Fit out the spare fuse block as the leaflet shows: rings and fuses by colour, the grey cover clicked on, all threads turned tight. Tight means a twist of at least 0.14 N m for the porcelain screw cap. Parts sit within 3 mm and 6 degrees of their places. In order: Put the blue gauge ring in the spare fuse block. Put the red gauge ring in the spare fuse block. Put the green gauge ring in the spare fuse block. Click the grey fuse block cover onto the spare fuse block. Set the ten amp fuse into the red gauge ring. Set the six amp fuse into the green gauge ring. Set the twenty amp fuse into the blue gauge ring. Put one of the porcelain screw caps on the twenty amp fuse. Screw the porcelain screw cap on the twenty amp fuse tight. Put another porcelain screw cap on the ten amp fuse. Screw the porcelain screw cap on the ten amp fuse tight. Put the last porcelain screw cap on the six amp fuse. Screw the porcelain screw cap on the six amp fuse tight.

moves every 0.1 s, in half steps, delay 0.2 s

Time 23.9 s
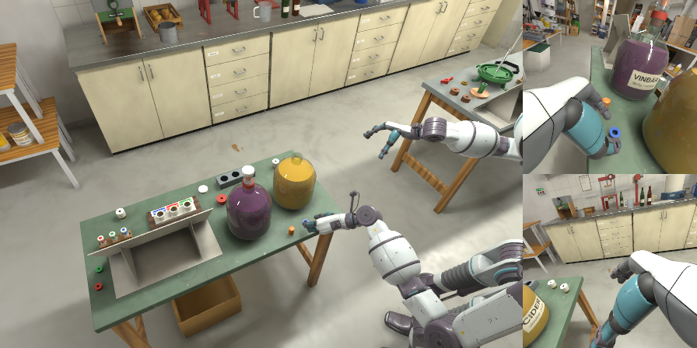C547 R630742520436576486478500597119t521486652i530630654m506630655e784721485 L556783446461571559583500555025t521473653i522411654m509446593e644755323

L483522506502500500500
L479530509
L484530512
L488528513
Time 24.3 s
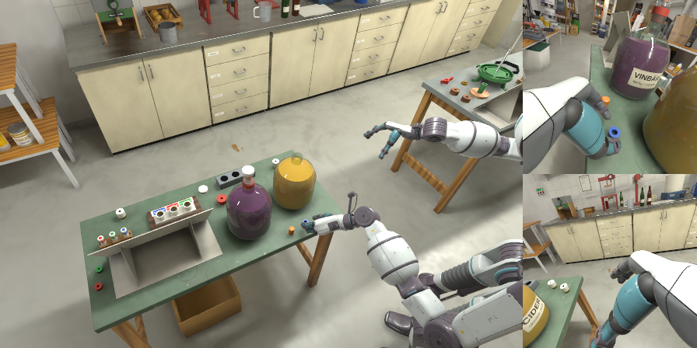C547 R630742520436576486478500597119t521486652i530630654m506630655e784721485 L554786447461570559583500555025t521473653i522411654m509446593e643755324

L492524512e492498510
hold
L498506500
hold
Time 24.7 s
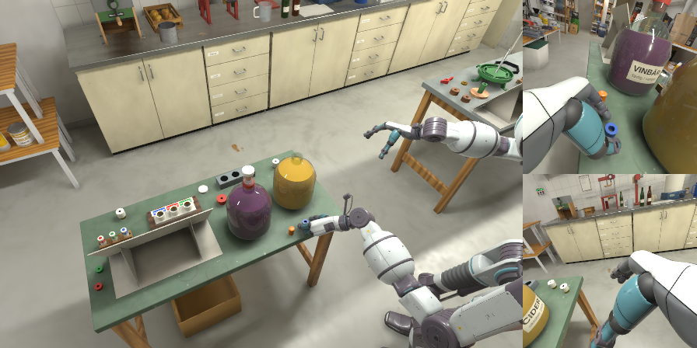C547 R631742521436576486478500597119t521486652i530630654m506630655e784721485 L552791449461570559583500555025t522473653i522411654m509446593e642755327

L500502500
Lt499496500i500503500m500500499
Lt499492499i501506499m500500496
Lt499491499i501508499
Lt499492498i501507499m500500496
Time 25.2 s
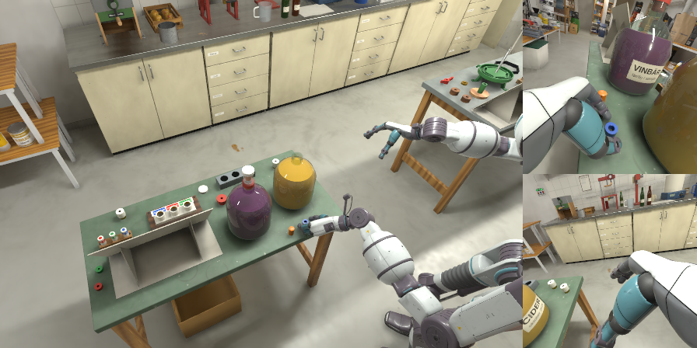C547 R631742520436576486478500597119t521486652i530630654m506630655e784721485 L552791449461570559583500555023t523472653i522413654m509446592e642755327

Lt499494499i501505500m500500496
Lt499495499i501504499m500500496
Lt499498500i500501500m500500496
L500498500t498501501i499499501m500500496
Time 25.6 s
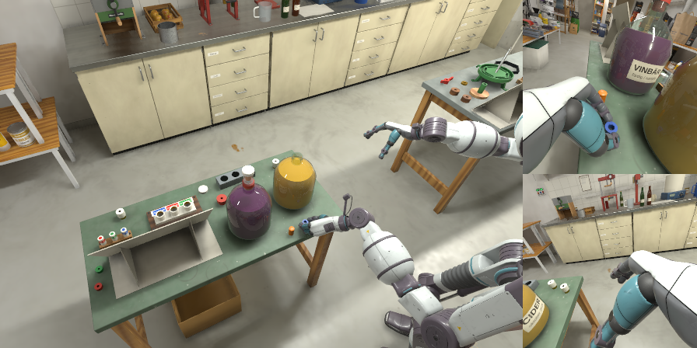C547 R630742520436576486478500597119t521486652i530630654m506630655e784721485 L552792449461570559583500555011t523464652i524420654m509446586e642755327

L500482500t498500501m500499497
L501462496t499499500i500502500m500499500
L510444479500504500500t500497499i500503499m500500501
L522438460500508500500m500500502e496496446
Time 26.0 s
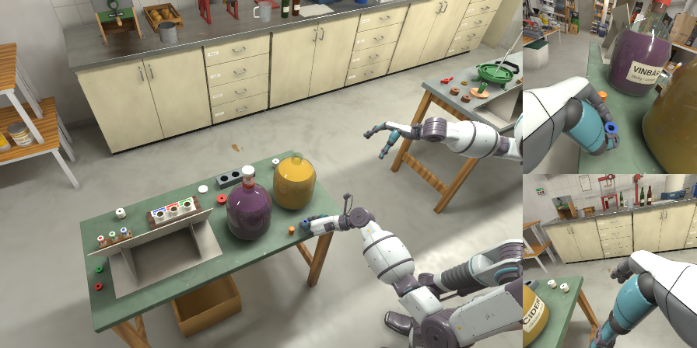C547 R630742520436576486478500597119t521486652i530630654m506630655e784721485 L552789449461570559583500555013t521465653i523419655m509445581e642755327

L531440438500510500500t500497500i500503500e498492416
L537444424500512500500t500496500i500504500e503488401
L541448417500514500500t500495499i500505499m500500498e507482392
L543450415500514500500t501494499i501506499m500500497e506476388
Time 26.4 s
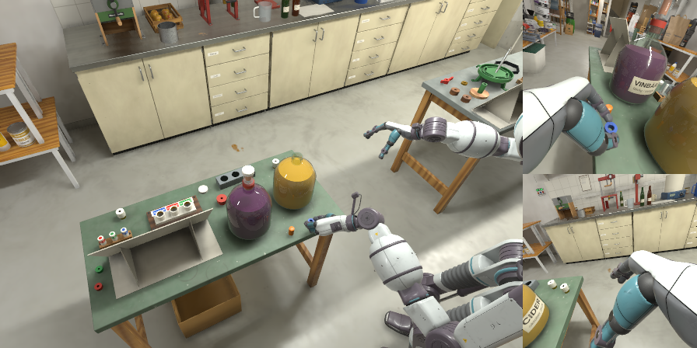C547 R630742521436576485477500597119t521486652i530630654m506630655e784721485 L557777440464570561586500551011t522464653i523420655m509445583e642754317

L543448415500514500500i501507498e504470387
L541450417502516498500t501493498i501507498m500499498e502464387
L541450417502516498500m500499498e502456387
L541450417500514500500t501491498i501508498e502448389
